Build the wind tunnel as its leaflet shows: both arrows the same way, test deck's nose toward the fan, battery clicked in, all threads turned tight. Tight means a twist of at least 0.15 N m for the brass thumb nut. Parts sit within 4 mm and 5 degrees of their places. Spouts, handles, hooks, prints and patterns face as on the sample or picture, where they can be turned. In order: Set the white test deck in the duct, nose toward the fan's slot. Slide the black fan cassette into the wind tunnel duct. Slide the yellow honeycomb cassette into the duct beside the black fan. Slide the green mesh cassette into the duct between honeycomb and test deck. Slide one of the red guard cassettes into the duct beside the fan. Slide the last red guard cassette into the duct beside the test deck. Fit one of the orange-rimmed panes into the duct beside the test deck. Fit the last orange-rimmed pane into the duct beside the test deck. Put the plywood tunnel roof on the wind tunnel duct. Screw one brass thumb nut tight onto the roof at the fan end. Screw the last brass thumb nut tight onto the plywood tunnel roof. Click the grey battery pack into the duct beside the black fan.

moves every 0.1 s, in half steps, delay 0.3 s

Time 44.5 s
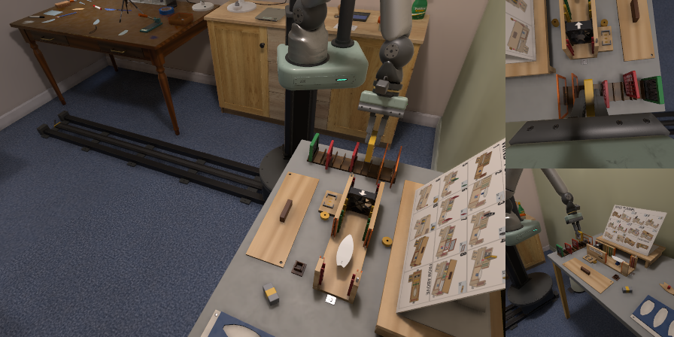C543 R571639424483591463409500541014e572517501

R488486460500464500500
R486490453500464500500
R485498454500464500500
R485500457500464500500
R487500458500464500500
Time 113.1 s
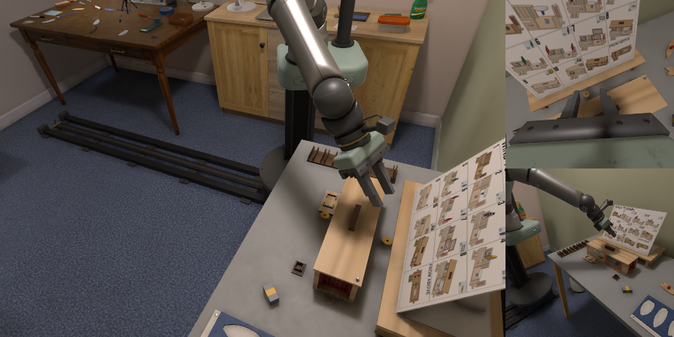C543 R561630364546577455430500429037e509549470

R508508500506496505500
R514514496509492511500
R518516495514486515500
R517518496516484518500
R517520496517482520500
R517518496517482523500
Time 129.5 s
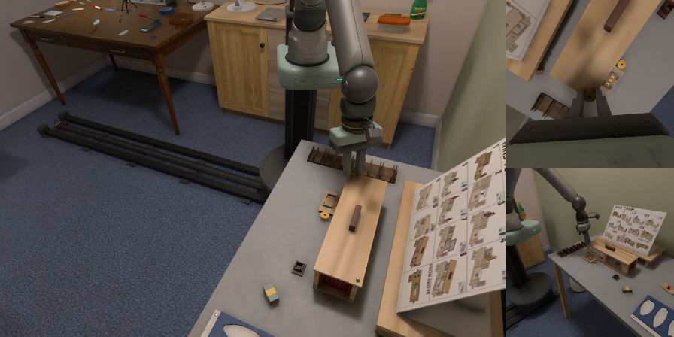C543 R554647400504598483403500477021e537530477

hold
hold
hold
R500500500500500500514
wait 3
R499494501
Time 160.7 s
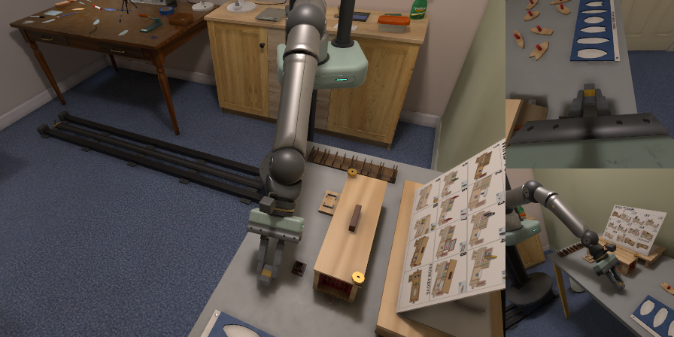C543 R499659339477572434406501534020e526573455

R507508552496532502500
R507508546497528503500
R506510538497522503500
R506512527497514503500
R504514517500508503500
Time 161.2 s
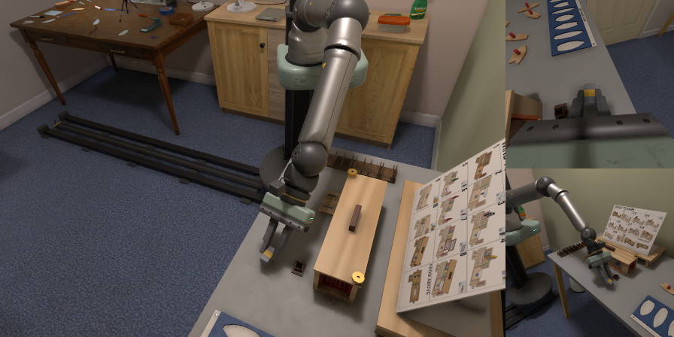C543 R500660352458570442420501560020e551569456

R500518508
R500516503
hold
hold
R500502500
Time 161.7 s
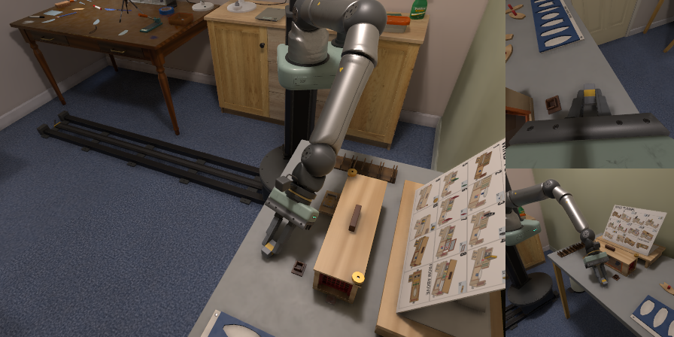C543 R500663357451568446426500567020e562573457

R500502500
hold
hold
R500500500500500500540
hold
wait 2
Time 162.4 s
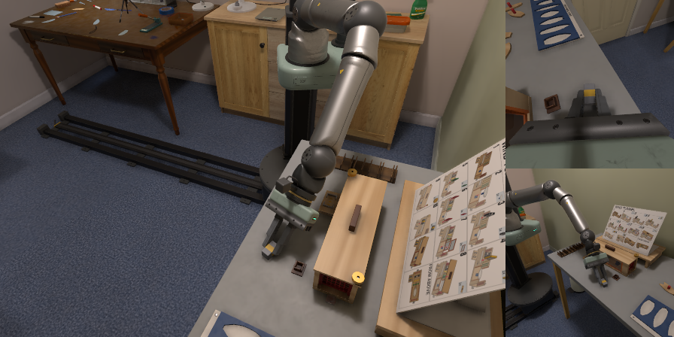C543 R501664357451568446426500567020e562574457

R500498500503500497500
R501490499505496494500
R499480499511490491500
R497476500514484488500
R494476500512476489500
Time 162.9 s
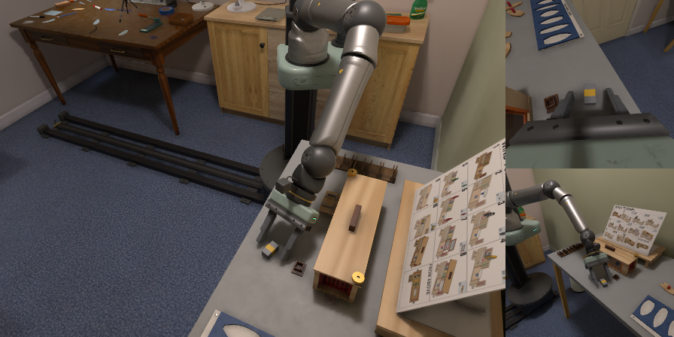C543 R501664357451569447426500567060e561573456

R493482502512470492500
R493486502512468492500
R494486503511466494500e395472518
R493486505510466495500
R490488505510466495500
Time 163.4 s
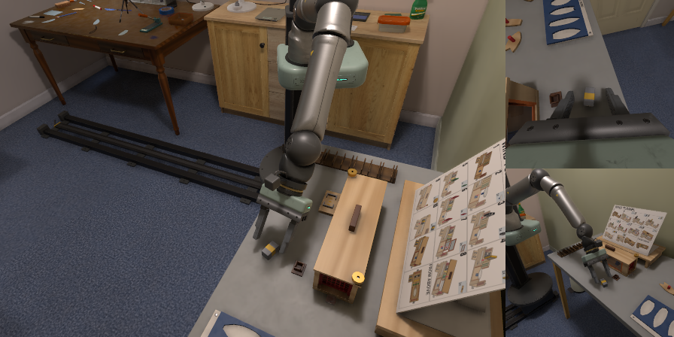C543 R500659357467579448415500553060e541560458

R492492503508466497500
R494496500504466498500
R500498500501464499500
R501498501500464497500
R500498500499464499500
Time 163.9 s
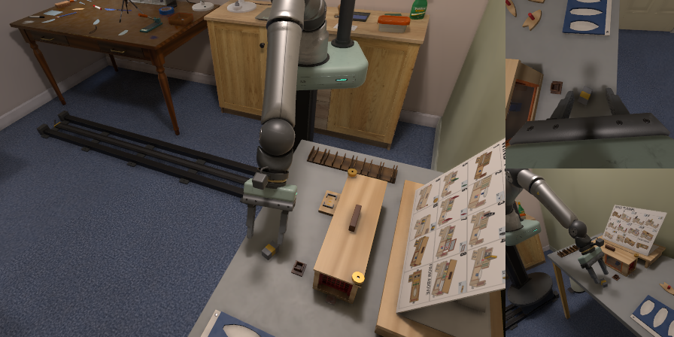C543 R498655358488585448403499522060e516556464

R501500501500464500500
R501500501500466500500
R501500501500466500500
R500500500500464500500
R500500503500464500500
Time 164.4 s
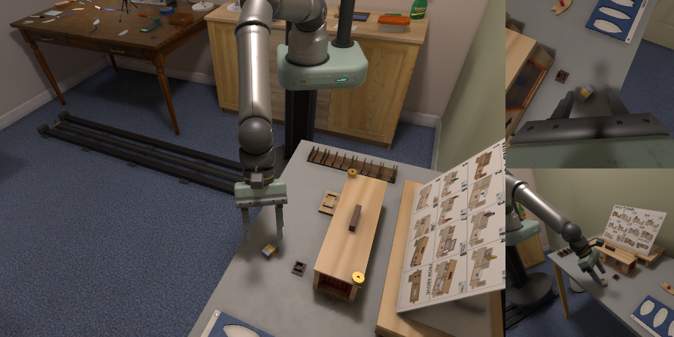C543 R498655358506585448401500488060e498561468

R500500503500466500500
R500498503500466500500
R500500503500464500500
R500500503500464500500
R499500504500468497500
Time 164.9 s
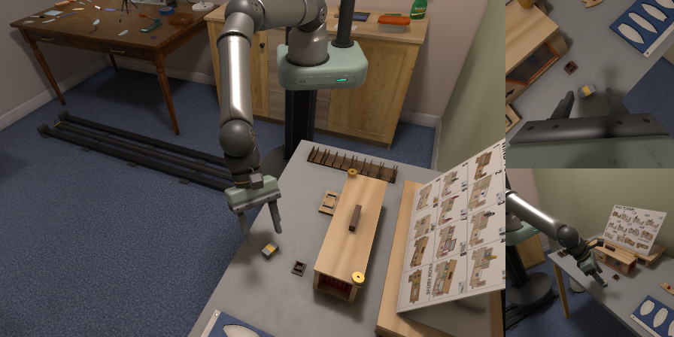C543 R498654359523585453410500456060e488571471

R499500504500474497500
R497500503500480500500
R496500502500488500500
R494498500
R497500500500498500500
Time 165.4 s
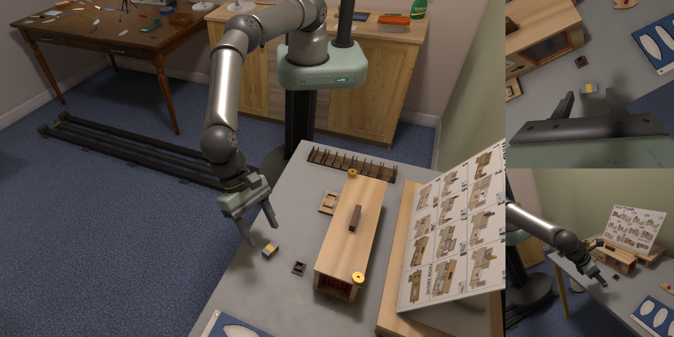C543 R498654360538585462429501430060e487582469

hold
hold
hold
hold
R507514495500502503500
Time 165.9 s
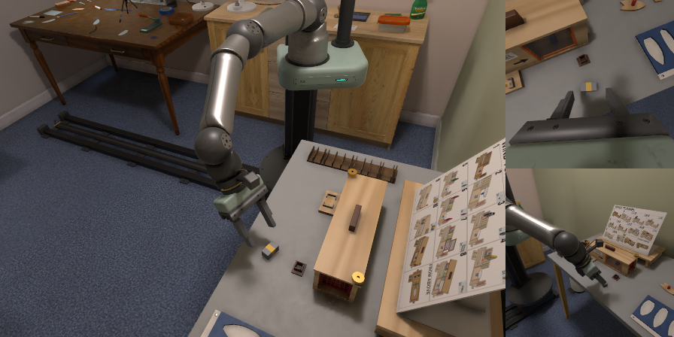C543 R497654360540585465433501426060e488585468

R515530489500504503500
R519536488
R515532489500502500500
R512526489
R508520491
R506512497
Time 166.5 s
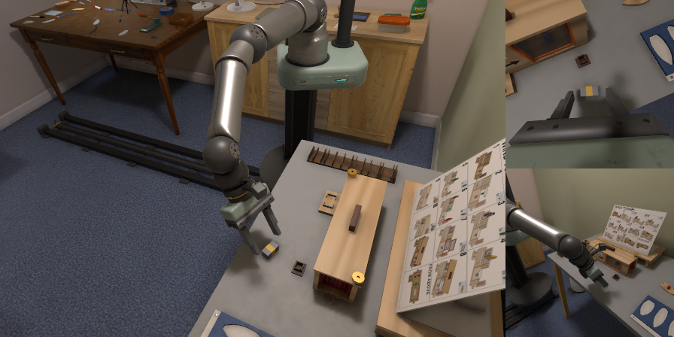C543 R500660358538585464432500427060e490587466

hold
hold
R499498499500500500473
hold
hold
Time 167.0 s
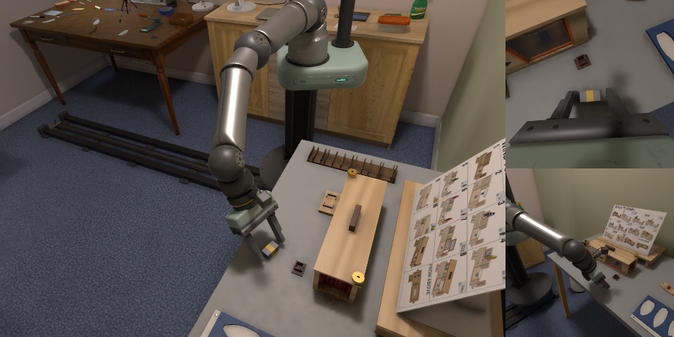C543 R502664357538585464431500427060e493591465

hold
hold
R500500500500500500494
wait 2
R504482504
R512462511497496500500
R533450529496490499500
R555452550496486499500e454426542
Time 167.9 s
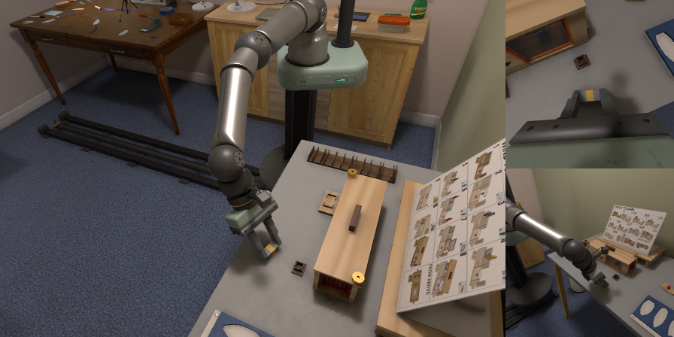C543 R502663357538585464431500427037e493591464

R570468563494484497500
R580486570493480496500
R584496574493478496500
R583496575494480495500
R579500571494482495500
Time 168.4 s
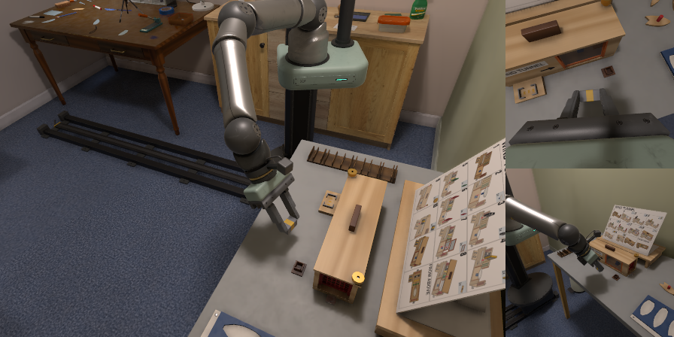C543 R515653369543583464440496420037e483575473

R573506566496482496500
R559512551497486497500
R542520538497492497500
R527520524
R515514513499496499500
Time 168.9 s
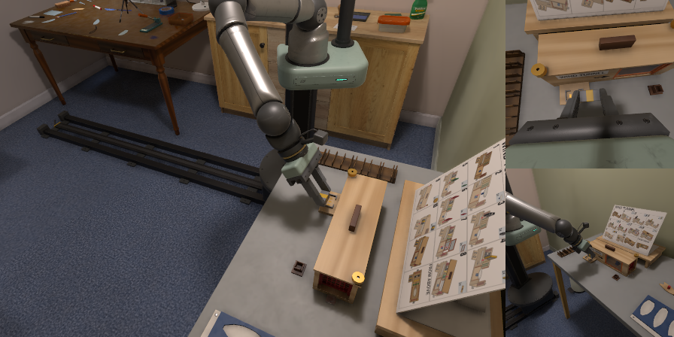C543 R537653388552579468455493411037e478565482

R507508507
hold
R500500500
hold
hold
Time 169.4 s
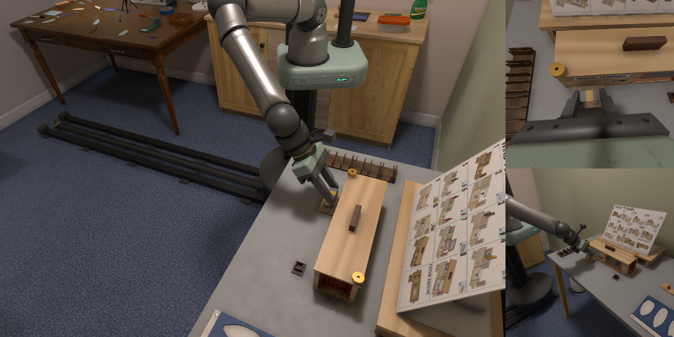C543 R542657393554578468458492409037e477566482

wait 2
R499502499501500499500
R497506500
R499510501
R499510501
R500508500
R499506501
R497504506
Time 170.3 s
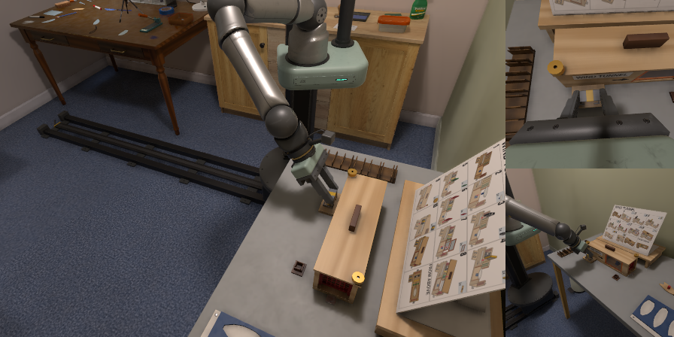C543 R542658393555578469458493409037e476567482

R496504507501500501500
R499502504506500503500
R501504501510500507500
R501504499515500511500
R503506497516500512500
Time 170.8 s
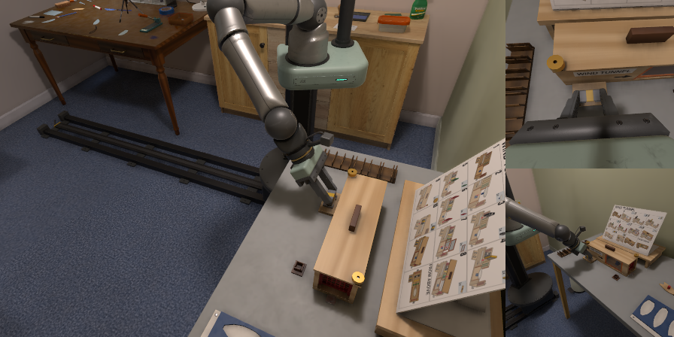C543 R541660394554578469458493409037e476568482

R503506497510500507500
R500504497
hold
hold
R501504499
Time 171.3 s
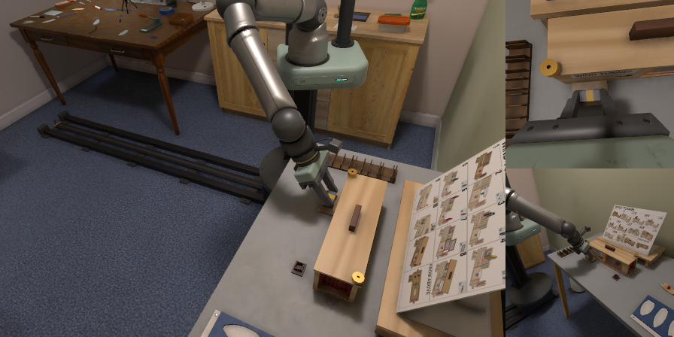C543 R542661393548585479458500409037e483564477

R501508499
R501512499
R501518499
R500522500
R500528500
R501532499
R501536499
